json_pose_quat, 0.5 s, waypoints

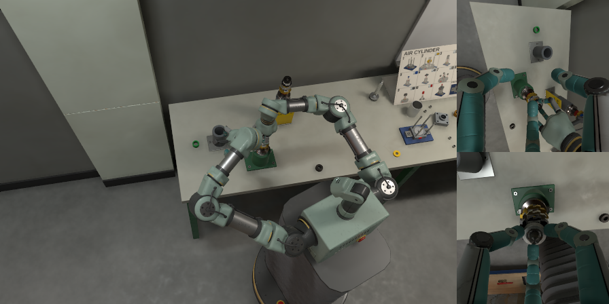R 511 35 1062, 1 0 -100, -81 -58 -1, 28, tips 0 -22 146, 23 13 146, -14 9 146. L 489 220 1209, 48 0 -88, 87 14 48, 60, tips 0 38 147, 33 -19 147, -33 -19 147. Base. Camera -209 660 2692, 40 -24 -88, -49 -87 2
{"right": {"position": [0.511, 0.035, 1.062], "rotation": [0.001, -0.890, 0.456, -0.004], "gripper": 0.028, "thumb": [0.000, -0.022, 0.146], "index": [0.023, 0.013, 0.146], "middle": [-0.014, 0.009, 0.146]}, "left": {"position": [0.489, 0.220, 1.209], "rotation": [0.188, 0.635, 0.732, 0.164], "gripper": 0.060, "thumb": [0.000, 0.038, 0.147], "index": [0.033, -0.019, 0.147], "middle": [-0.033, -0.019, 0.147]}, "base": [0.000, 0.000, 0.000]}

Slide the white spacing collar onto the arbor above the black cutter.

{"right": {"position": [0.511, 0.035, 1.089], "rotation": [0.005, -0.892, 0.452, -0.004], "gripper": 0.051, "thumb": [0.000, -0.033, 0.147], "index": [0.033, 0.018, 0.146], "middle": [-0.028, 0.016, 0.146]}, "left": {"position": [0.479, 0.311, 1.209], "rotation": [0.167, 0.557, 0.794, 0.179], "thumb": [0.000, 0.039, 0.147], "index": [0.033, -0.020, 0.147], "middle": [-0.032, -0.019, 0.147]}}
